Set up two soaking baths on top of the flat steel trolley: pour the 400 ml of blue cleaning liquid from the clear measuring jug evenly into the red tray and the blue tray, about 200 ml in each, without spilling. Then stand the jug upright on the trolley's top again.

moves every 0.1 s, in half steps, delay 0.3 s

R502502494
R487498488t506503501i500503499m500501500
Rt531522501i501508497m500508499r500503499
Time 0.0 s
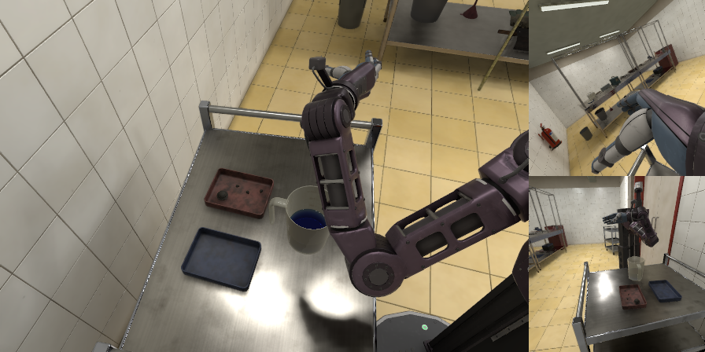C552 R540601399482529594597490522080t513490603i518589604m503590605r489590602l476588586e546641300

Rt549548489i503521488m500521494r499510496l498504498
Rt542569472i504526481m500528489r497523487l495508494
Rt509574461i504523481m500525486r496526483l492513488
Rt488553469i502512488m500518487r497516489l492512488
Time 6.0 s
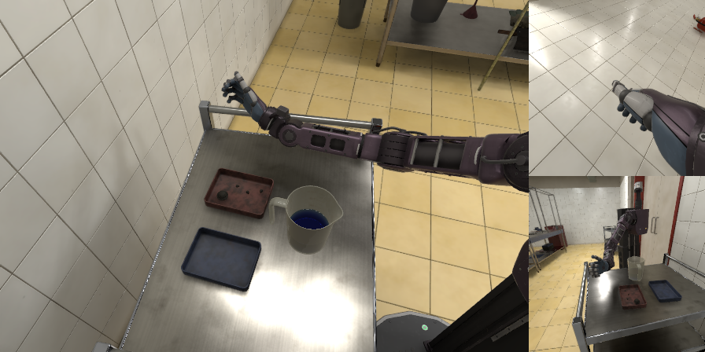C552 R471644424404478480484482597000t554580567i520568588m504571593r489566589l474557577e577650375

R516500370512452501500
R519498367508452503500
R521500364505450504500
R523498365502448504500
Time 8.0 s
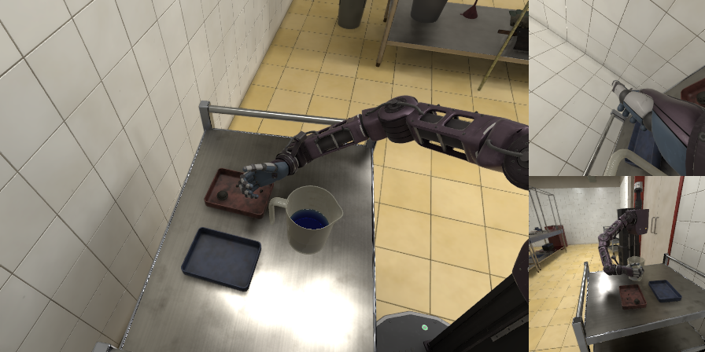C552 R497664364497482402400504503000t554580567i520568588m504571593r489566589l474557577e577634386

R509478434e481532471
Re473520473
hold
hold
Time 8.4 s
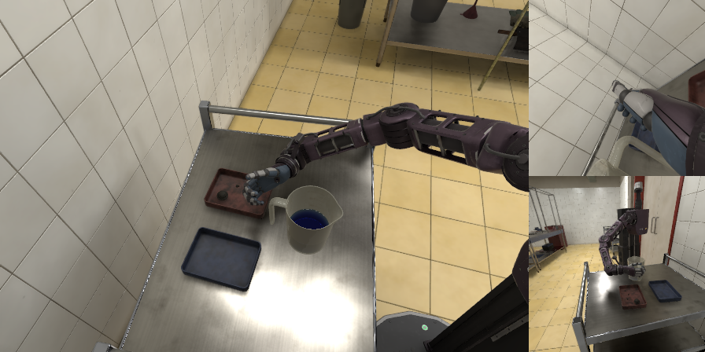C552 R500665362505482402400507493000t554580567i520568588m504571593r489566589l474557577e578638384

R504476434
R504480431
R501488424
R499492420
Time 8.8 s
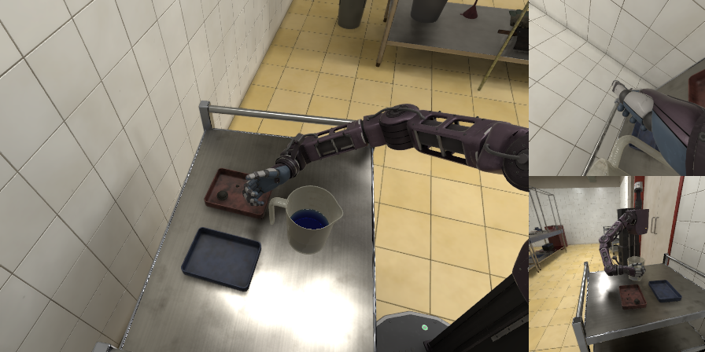C552 R500665361505482402400507493000t554580567i520568588m504571593r489566589l474557577e578638384

R499498414
R501502411496490505500
R506502410496488505500
R511500414495488504500e466520465
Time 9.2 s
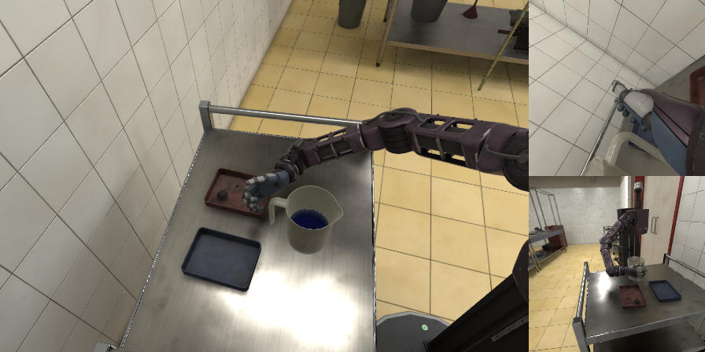C552 R499668359506482402400506493000t554580567i520568588m504571593r489566589l474557577e578640382

R514494421495488504500e471516469
R515488429e477518473
R519484437495490504500e485518479
R523484445
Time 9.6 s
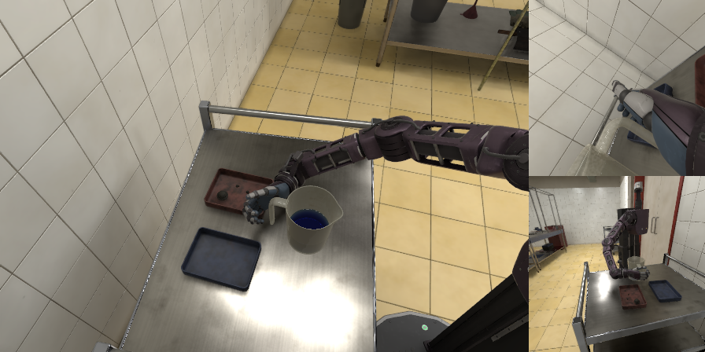C552 R500673353508482402401506491000t554580567i520568588m504571593r489566589l474557577e576643379

R522480449496492502500t502499501
R522480454
R517478453
R513480452t500501500
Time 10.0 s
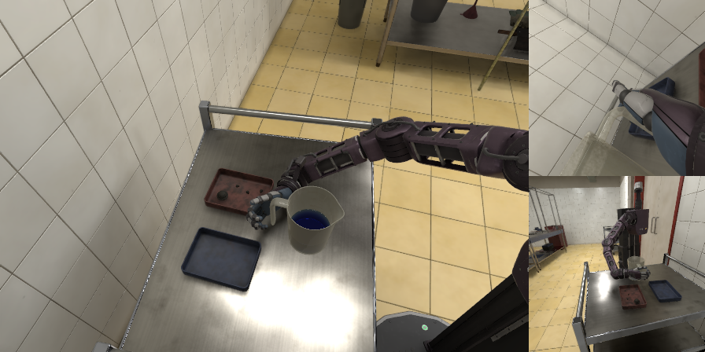C552 R503675351510482402401505489000t554580566i520568588m504571593r489566589l474557577e577644379

Rt499501500
Rt498502500
Rt499501500
Rt499501500
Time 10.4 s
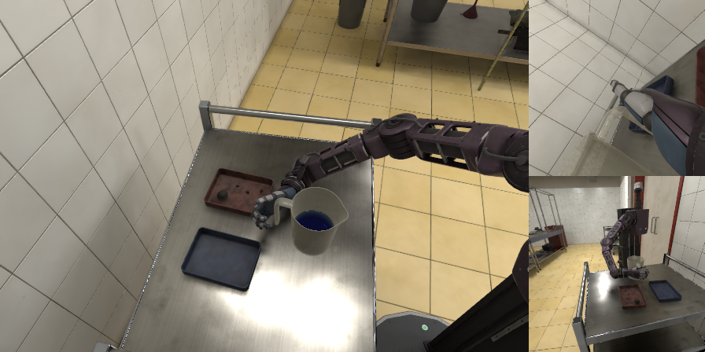C552 R505675351511482402401506488000t556579567i520568588m504571593r489566589l474557577e579643381

Rt500499500
Rt500499500
Rt500499500
R502480450
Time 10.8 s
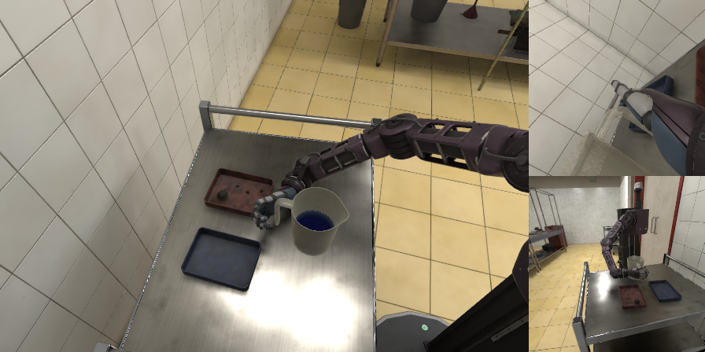C552 R505675351510482402401506488000t554581567i520568588m504571593r489566589l474557577e579643381

hold
hold
Rt500501500
hold
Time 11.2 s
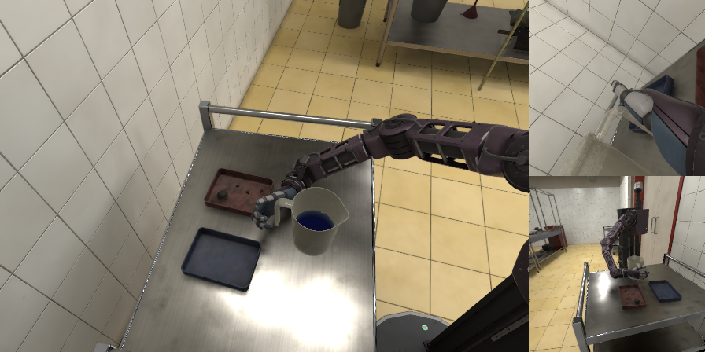C552 R505675351510482402401506488000t554580567i520568588m504571593r489566589l474557577e579643381

hold
R507480453i499489494m500488494r501488494l501491494
R510480453
R512480454i499490494m500488493r501489493l501492494
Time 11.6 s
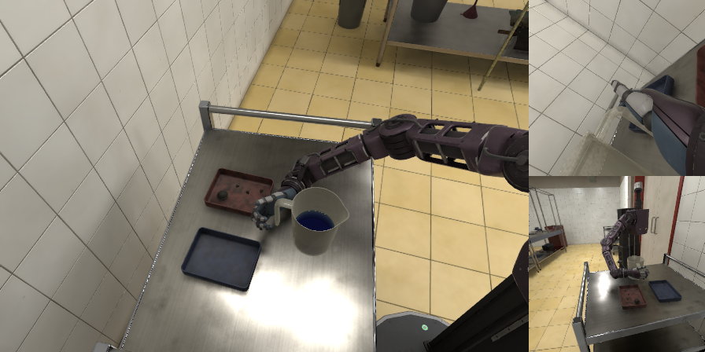C552 R505675351510482402401506488000t555580567i520568588m504571593r489566589l474557577e579644381

R513480452i500491492m500490492r500491492l501493493
R512480454i500492492m500491491r500492491l500494493
R510480453i500493492m500493491r500493491l500495493
Ri500495491m500494491r500495491l500497492
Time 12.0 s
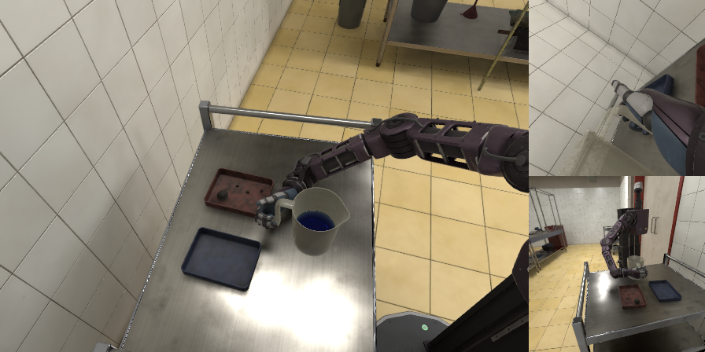C552 R506675351511482402401506488000t554581567i519556582m504557586r490553581l475548570e580643381

Ri500495491m500495490r500495491l501497492
R505482456i500495491m500494490r500495490l500500501
Ri500495491m500495490r500495490
Ri500500499m500495490r500496490
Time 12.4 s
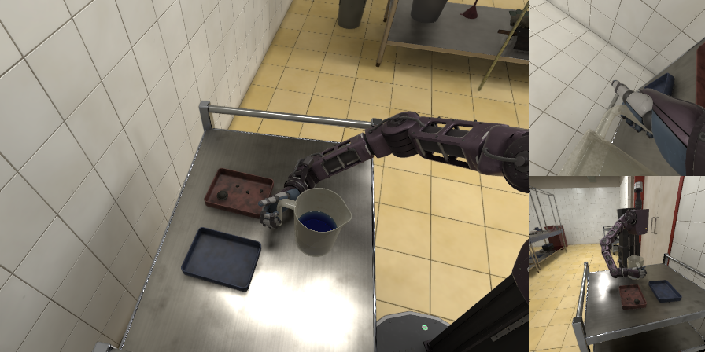C552 R507675350511482402401505488000t554581567i519547570m504548574r490544569l475542560e581643382

Ri500500499m500500499r500500499l500500499
Ri500500499m500500499r500500499l500500499
Rt499500500m500500499r500500499l500499499
Ri500499498r500500498l500499499
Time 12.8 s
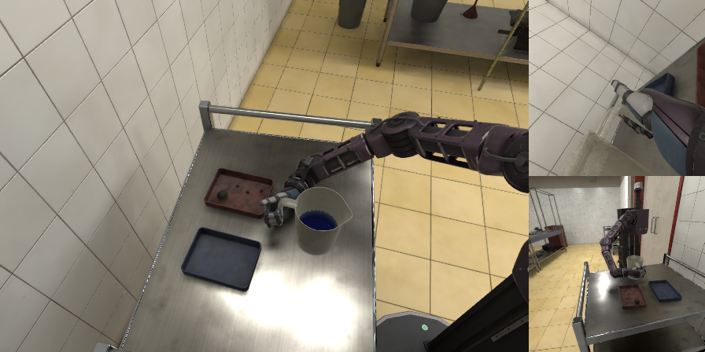C552 R507675350511482402401505488000t555581567i519544564m504542562r490538560l475542562e581643382

Ri500499497m500500497l500499498
Rr500500498
Rm500500497r500499497
Ri500499497l500499499
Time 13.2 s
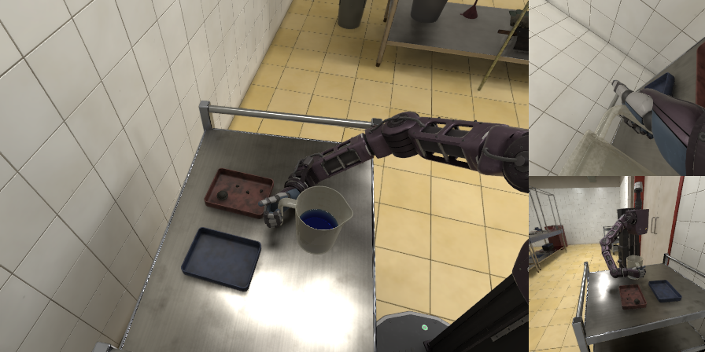C552 R507675350511482402401506488000t554581567i519543564m504542563r490539561l476541560e581643382

Rm500500497
Rr500500497l500499499
Ri500499497m500500497l500499499
Rr500500497
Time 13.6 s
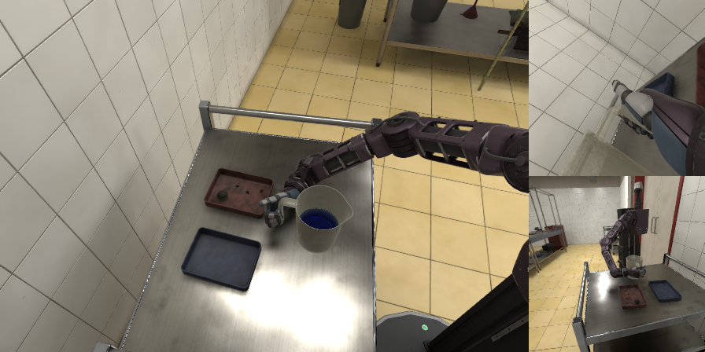C552 R507675350511482402401506488000t554581567i519542564m504541562r490538560l476540559e581643382

Rl500500499
Rm500500497l500500499
Ri500499497
Rl500500499
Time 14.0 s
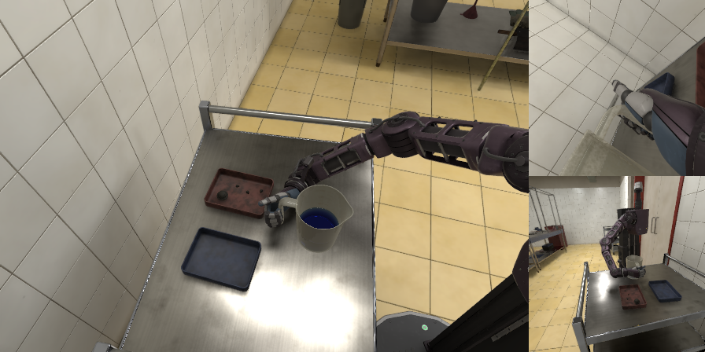C552 R507675350511482402401506488000t554581567i519542563m504541562r490538559l476539558e581643382

hold
Rr500500497l500500499
hold
Rm500500497l500500499
Rr500500497
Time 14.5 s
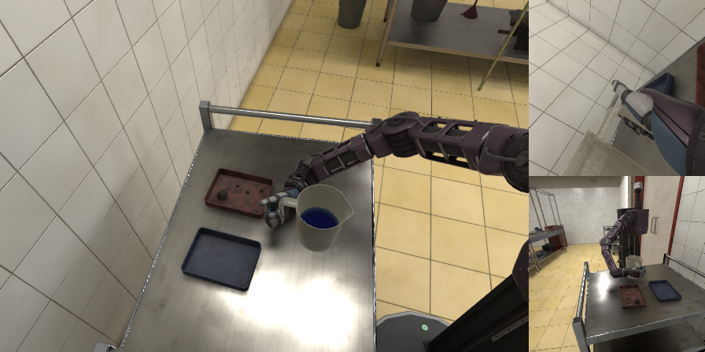C552 R507675350511482402401506488000t554581567i519542563m504541562r490538559l476539557e581643382

Ri500499497l500500499
Rm500500496l500500499
hold
Rr500500497l500500499
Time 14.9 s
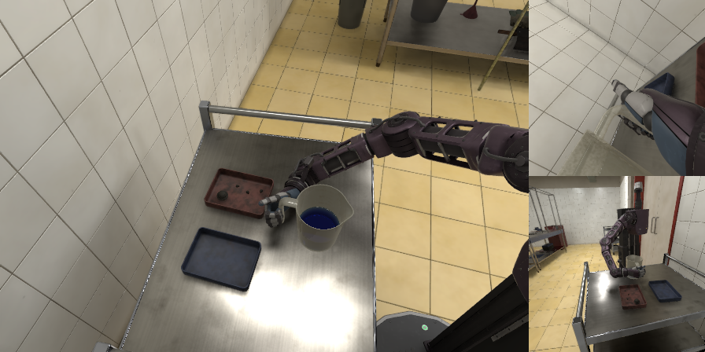C552 R507675350511482402401506488000t554581567i519542563m504540561r490538559l476539556e581643382

hold
Rl500500499
hold
Rl500500499
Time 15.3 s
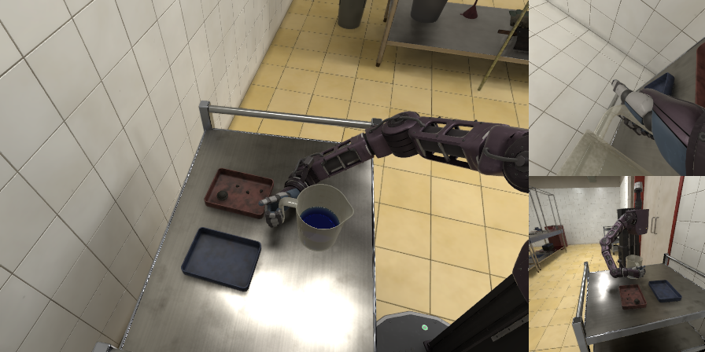C552 R507675350511482402401506488000t555580567i519541563m504540561r490537558l476539555e581643382

hold
hold
R502480457r500500497l500500499
R502478457
R502474457496496502500
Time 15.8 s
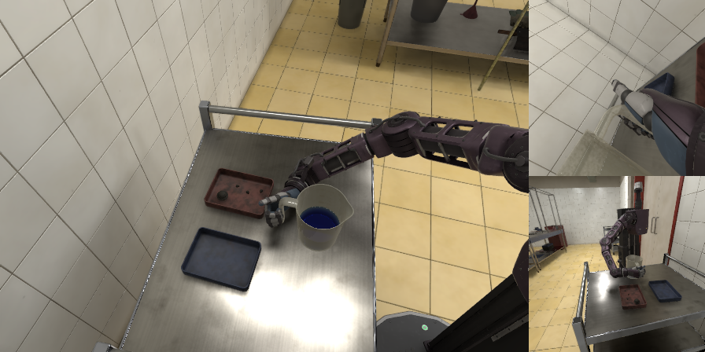C552 R507675350511482402401506488000t555580567i519541563m504540561r490537558l476539554e581643382

R504472458i500499497m500500496l500500499
R504470461
R506468462497496500500l500500499
R504466461i500500496
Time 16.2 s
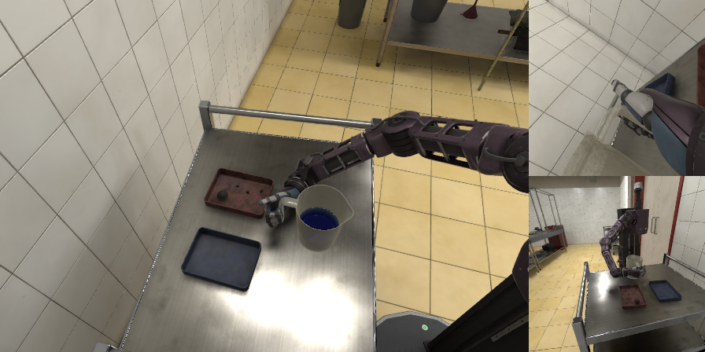C552 R507674350511482402401506488000t555580567i519541563m504540561r490537558l476539554e581643382

R503466462r500500497l500500499
R505470464i500500497m500500497
R503474465m500500497r500500497l500500499
R503478465i500500497m500500497l500500499
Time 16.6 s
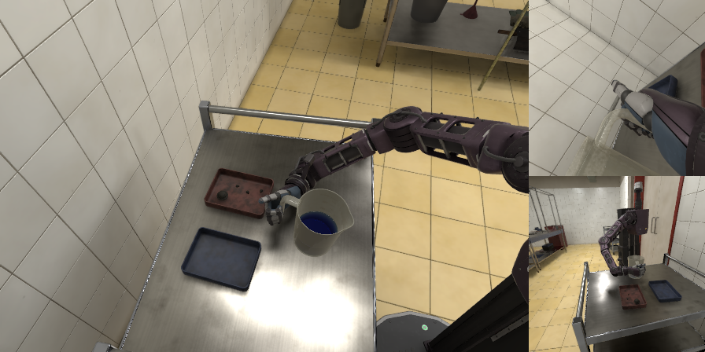C552 R507671350510482402401505489000t554580567i518540561m504539559r490537557l476540553e582641384

R503482465t497502499i500500497m500500497
Rm500500497r500500497l500500499
Rt496502500i500500497m500500497
Rt497501500m500500497l500500499
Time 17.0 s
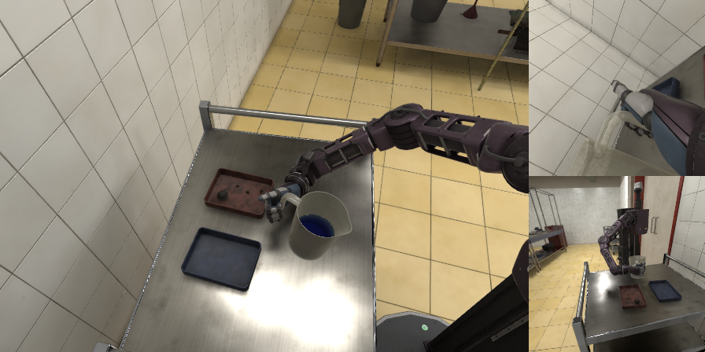C552 R507670350510482402401505489000t554580567i518539559m504539558r490537555l476540553e582639385

R504486461i501500497m500500497
R501488461m500500497l500500499
R498492459t498501499i500500497
R494496458t500500499i500500497m500500497r499500497
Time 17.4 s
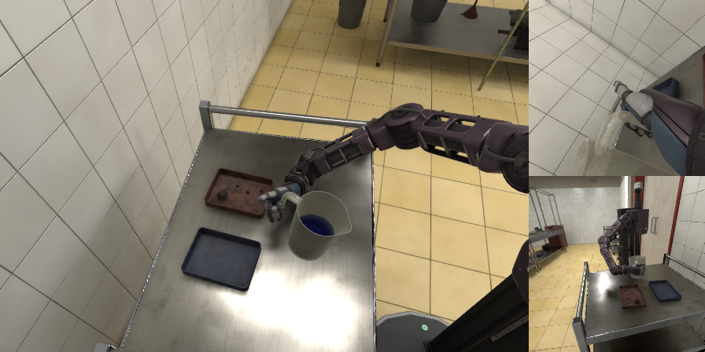C552 R507670351510482402401506489000t550582566i518540558m504538557r490537554l476540552e582639385

R490498456t503499500l500500499
R490498456496494502500t506497501i500500497m500500497
R491496451m500500497
R494492451i500500497m500500497r500500497l500500499
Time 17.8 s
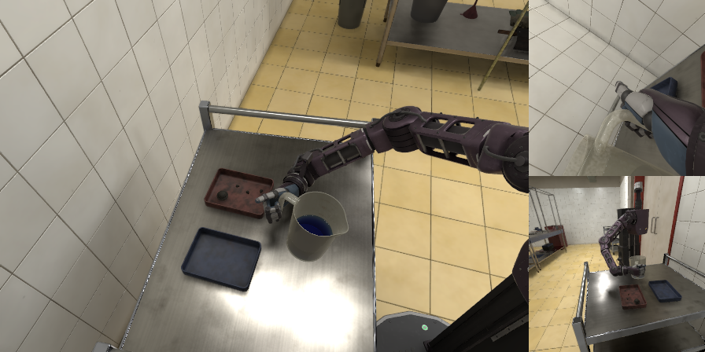C552 R506671351510482402401506489000t549583565i519541556m504538556r490537553l476540552e581640384

R495486449495494504500t501499501m500500497
R500484450i500500498l500500499
R502482450i500500498
R502480450i500500498m500501497l500500499
